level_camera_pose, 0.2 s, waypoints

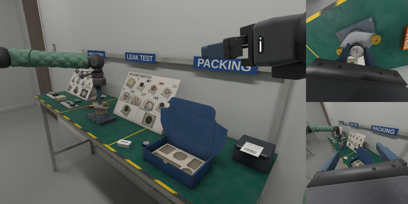R 148 1 308, -19 11 98, 97 -15 21, 110. L -314 301 986, 0 100 0, -21 0 98, 41. Base. Camera 438, 0 31 95, 100 -1 0
R537500327481511598597485521110 L422575497500600500479500598041 B500500500

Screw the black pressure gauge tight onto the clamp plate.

L422575496500600500474500597030
